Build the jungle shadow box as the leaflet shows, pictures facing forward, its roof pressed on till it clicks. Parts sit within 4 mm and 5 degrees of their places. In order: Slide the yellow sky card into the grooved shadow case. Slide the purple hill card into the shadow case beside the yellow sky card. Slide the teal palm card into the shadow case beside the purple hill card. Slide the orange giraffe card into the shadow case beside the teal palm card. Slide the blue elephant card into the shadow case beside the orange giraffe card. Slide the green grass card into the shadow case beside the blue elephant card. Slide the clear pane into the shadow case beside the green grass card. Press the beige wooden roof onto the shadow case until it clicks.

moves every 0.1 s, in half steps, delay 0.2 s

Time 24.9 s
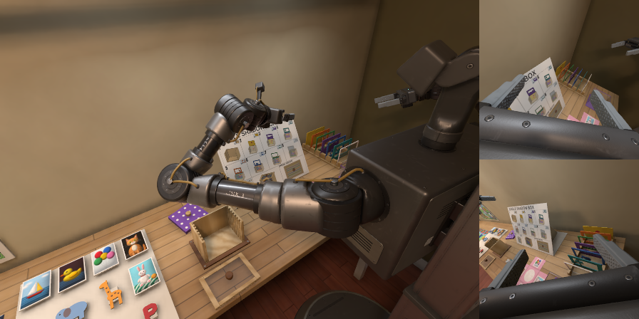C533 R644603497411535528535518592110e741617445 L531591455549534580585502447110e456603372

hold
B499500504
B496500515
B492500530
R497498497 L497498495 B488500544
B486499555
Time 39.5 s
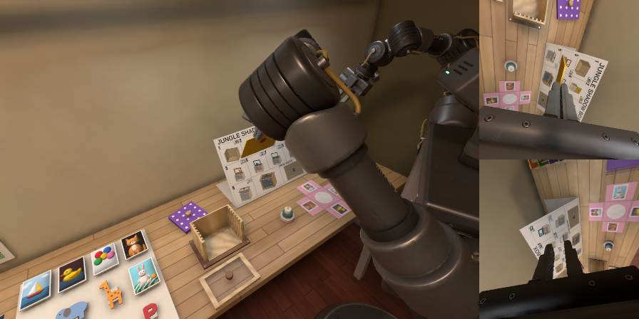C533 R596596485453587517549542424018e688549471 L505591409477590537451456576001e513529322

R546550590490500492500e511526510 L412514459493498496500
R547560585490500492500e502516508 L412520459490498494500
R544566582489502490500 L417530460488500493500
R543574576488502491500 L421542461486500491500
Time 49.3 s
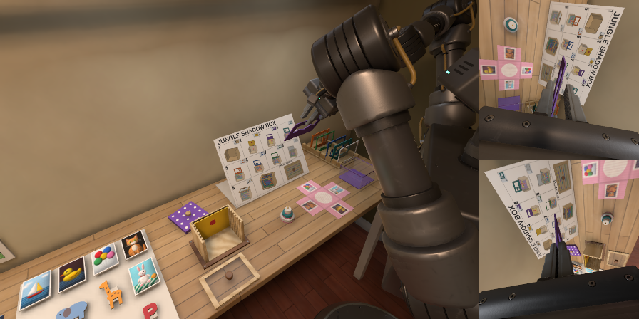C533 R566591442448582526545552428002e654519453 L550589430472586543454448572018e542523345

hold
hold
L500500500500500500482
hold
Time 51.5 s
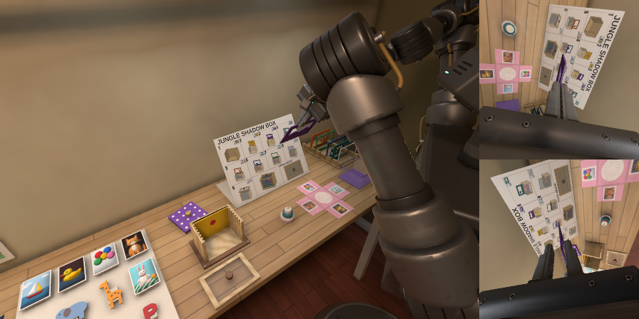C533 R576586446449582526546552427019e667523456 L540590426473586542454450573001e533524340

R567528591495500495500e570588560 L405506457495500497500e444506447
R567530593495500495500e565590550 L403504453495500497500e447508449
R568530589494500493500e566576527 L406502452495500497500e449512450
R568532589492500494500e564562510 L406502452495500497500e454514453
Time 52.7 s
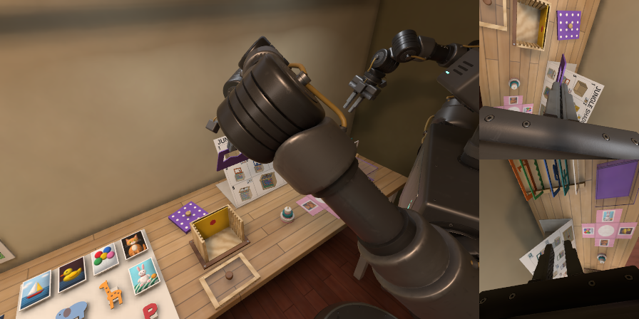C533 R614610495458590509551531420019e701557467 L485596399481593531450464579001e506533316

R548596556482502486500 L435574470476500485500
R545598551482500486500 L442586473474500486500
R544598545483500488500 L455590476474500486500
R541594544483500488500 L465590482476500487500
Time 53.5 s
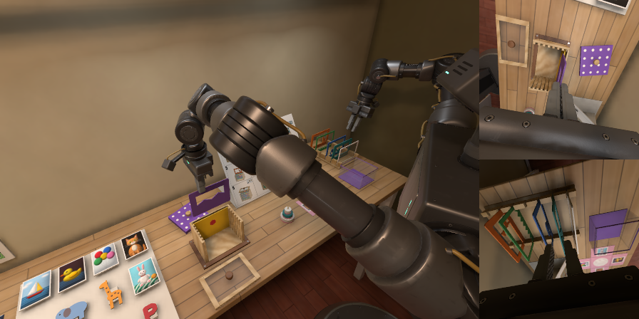C533 R632646516473595486554503416019e690568479 L463627389499600501446499584001e500552336

L501502496500500500500
hold
R500500502500502498500
hold
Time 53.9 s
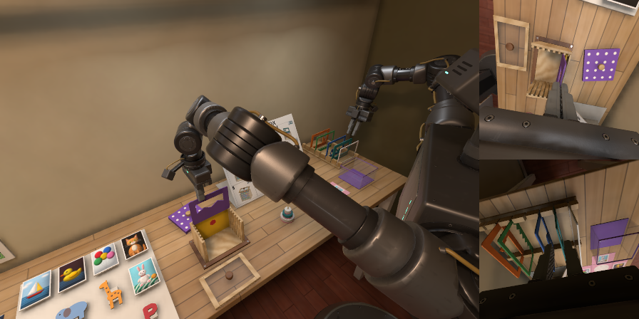C533 R634650517474595485554501416019e690568480 L463631388500600500446500584001e500553336

R498500500500500500500
L500502498
R500506498 L501512498
R500516498 L502526500498500500500
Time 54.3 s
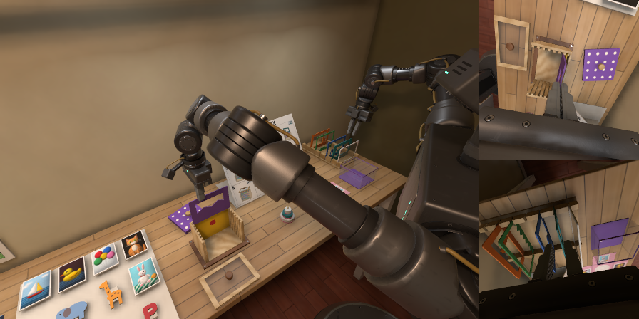C533 R633650517475596484554500416019e689568480 L463631388500600500446500584001e500553336

R498522499 L500544500
R498526500 L498560500
R498526499 L500576498e478536493
R498524499 L500582498e476546493
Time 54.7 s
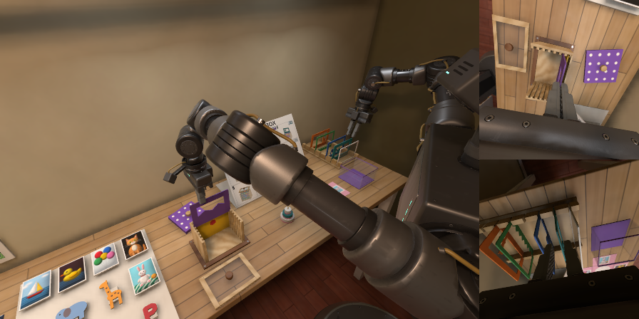C533 R633653517475596484554500416019e689570481 L463637388500600499446501584001e497558336

R500518498 L500576500e476552495
R500516500 L500562500
L500534500
L500512500
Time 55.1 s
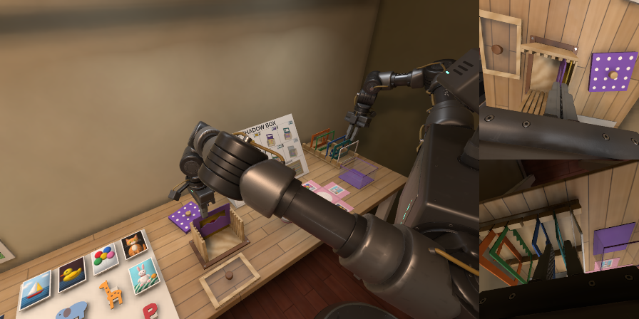C533 R633658517475596484554500416019e689573481 L463653388500600499446501584001e493567335

hold
hold
hold
R500500500500498500482 L500500500500500500517
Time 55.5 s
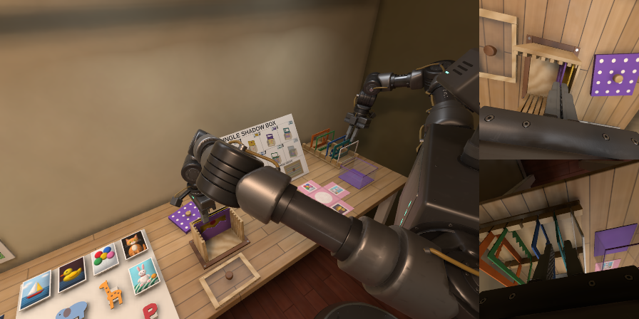C533 R633659517475596484554500416019e689573482 L463656388500600499446500584001e492568335

hold
hold
hold
hold
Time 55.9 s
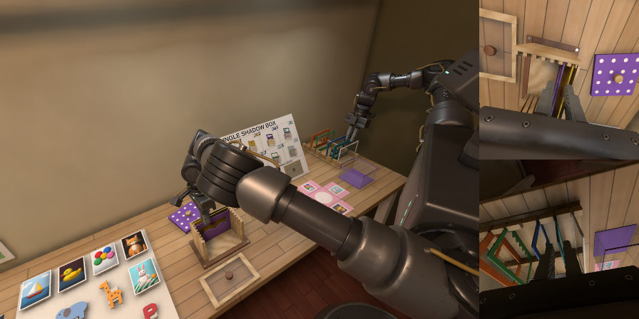C533 R633659517475596484554500416002e689573482 L463656388500600499446500584018e492568335

hold
R500488498 L500490500
R500468498498500499500 L500470498502500500500
R500444498 L504446499504500501500
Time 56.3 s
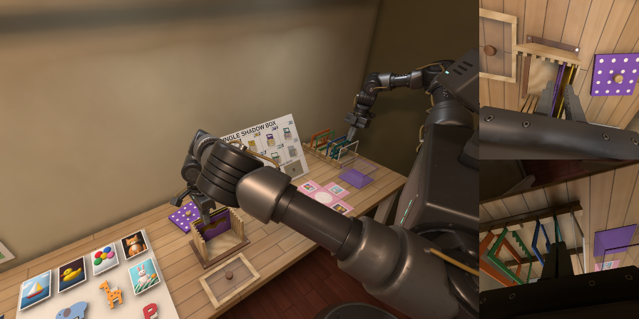C533 R633658517475596484554500416002e689573481 L463655388500600499446501584018e492568335

R500426500 L508426500507498503500
R499410496502500501500 L517416504507498504500
R497398495503500503500 L525414510510500506500
R491392488507500504500e508436465 L532414515512500507500
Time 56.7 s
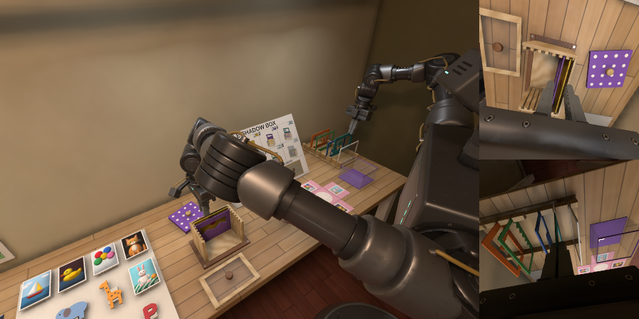C533 R633644517475596484554500416002e688564479 L465642389498600503446496584018e494560331

R481390482512500507500e517434457 L535414516514500509500
R473394472517500510500e530450454 L535414516517500510500
R466398463520500514500 L537414516517502510500
R460404454522500515500 L541414519514502509500
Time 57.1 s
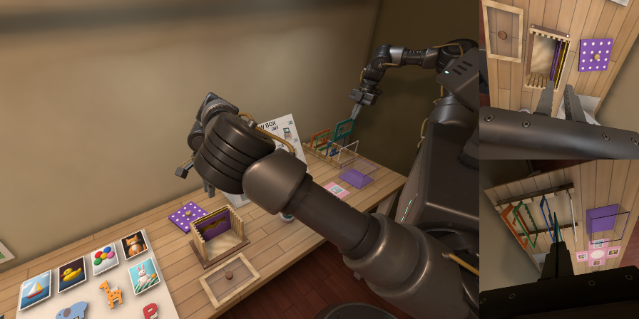C533 R629623514470595492554509416002e692552471 L471624392491599513446484583018e496549324

R453412449522500515500 L544418522514500509500
R447420443520500514500 L549422523514500509500e526456481
R442430436517500512500 L553428524514500509500e529456485
R436440431517500510500 L559434525512500507500
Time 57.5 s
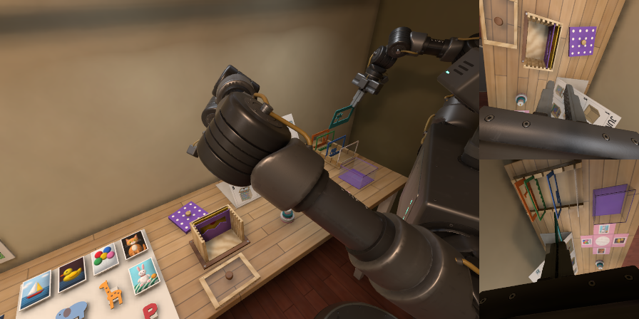C533 R620604503461592506552528419002e699549463 L480607396485596523448472581018e501540318

R431452424515500511500 L566440527512500507500
R430466422511500510500 L571448530512502505500
R427478419508500506500 L576454533510502506500
R424488415507498504500 L578462533509500504500
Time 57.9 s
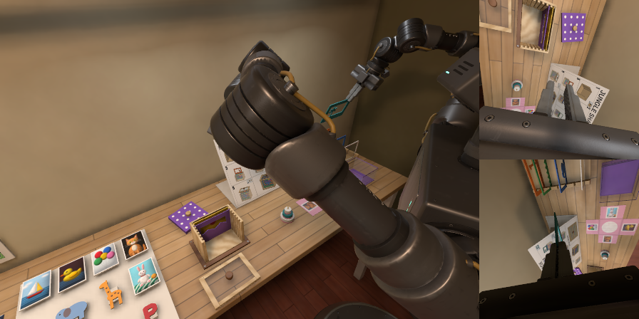C533 R607594488455588517549540423002e698543460 L494595402480593532450462578018e507533318

R424494415505498505500e451454493 L580472533507500504500
R424496415503498505500e444452491 L584476534507500504500
R424496415503500505500e434442481 L586480535505500503500
R424496413505500505500e424436473 L588484535505500503500
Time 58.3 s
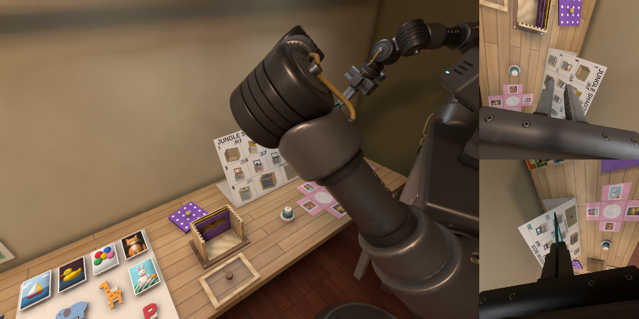C533 R592592471452585521548545425002e689533457 L510588409476590537452456576018e514528323

R424496413e414448483 L586486533507500503500e551478533
R424496415503498503500e407464497 L586486533507502503500e566468526
R428498421503498503500e402474505 L584484534505500503500e570470527
R436498429503500505500e406480504 L587486537505500503500e566478534
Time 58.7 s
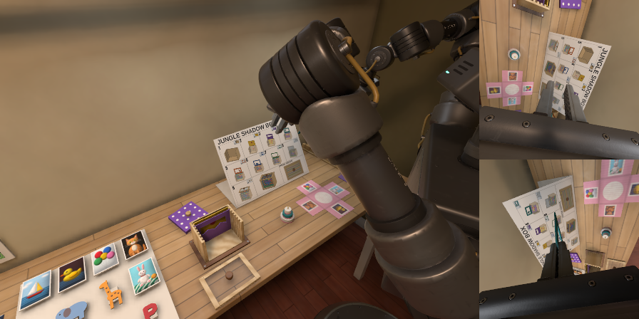C533 R577591454450584524547549427002e672522453 L528585415474588540453452574018e525523329

R450498444503500503500e422486500 L587490539505500503500
R468498462e449492500 L576500542505500503500
R486500483 L562516543
R497500497 L541528542504500501500
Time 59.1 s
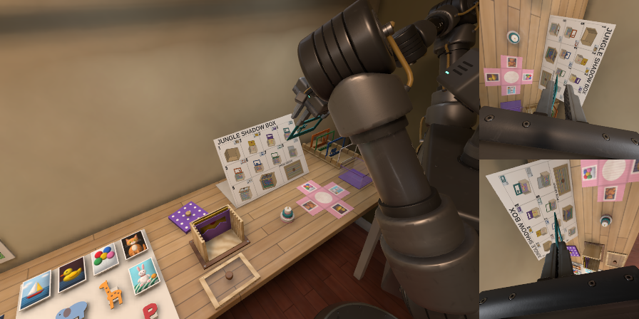C533 R566591442449582526546551428002e655518452 L545583423472586543454449572018e538520337

L521536536
R498500500500500502500 L504526524
L496514509
L498502499500502500500
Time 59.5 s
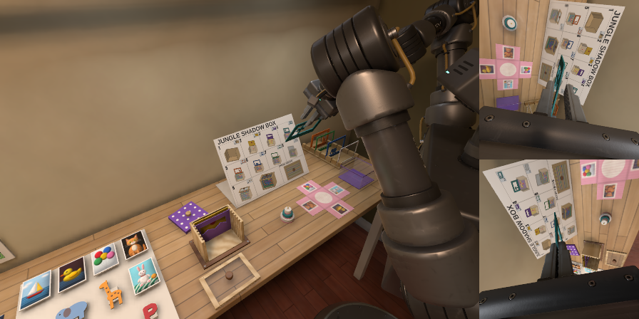C533 R566591442448582526546552428002e655518453 L550589431471585544454447571018e542523345

hold
hold
hold
hold
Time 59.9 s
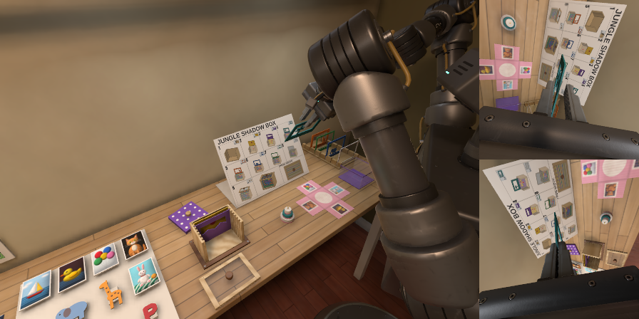C533 R566591441448581526546552428002e655518452 L550590431472585545455447572018e542523345

L500500500500500500482
L500500498
hold
hold
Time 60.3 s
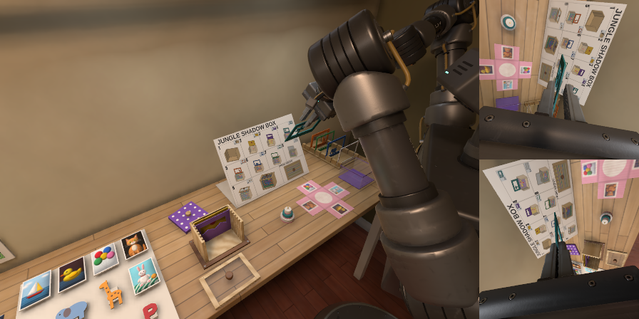C533 R566591441448581526546552428002e655518452 L550590431472585545455447572002e542523345

hold
hold
R500500500500500500517
hold
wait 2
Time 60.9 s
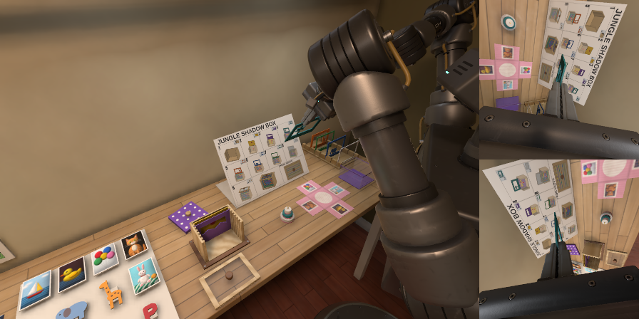C533 R566591441448582526546552428004e655518453 L550590431472585545455447572001e542523345

hold
hold
R513490501e512508509 L490500494
R534474504e535518518 L472500486498500499500
R552470527e560532529 L451502475
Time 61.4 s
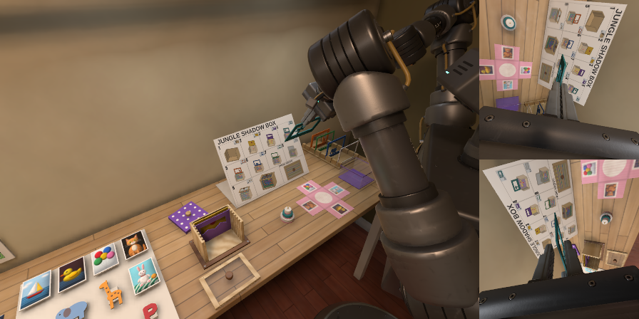C533 R566591442448582526546552428019e656519453 L550590431472585545455447572001e541523344

R557484560500500498500e572548543 L434502464497500497500
R552502590497500497500e570562551 L422504457495500497500
R544516607495500495500e564568553 L413504455495498495500
R539524612493500496500 L411504455495500497500
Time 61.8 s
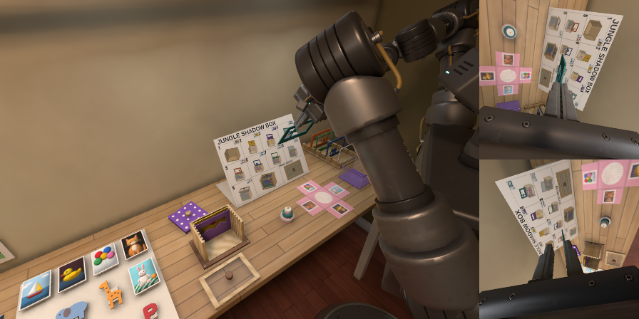C533 R576586449449582525546551428019e669528461 L539590425473586543454449573001e531524337

R537526613495502495500 L413504455495500497500
R536524611495502495500 L413504453493500497500
R536524609495500495500e536548520 L415502452495498497500e460508452
R536526611495500495500e531538511 L415502452495500497500e464508451
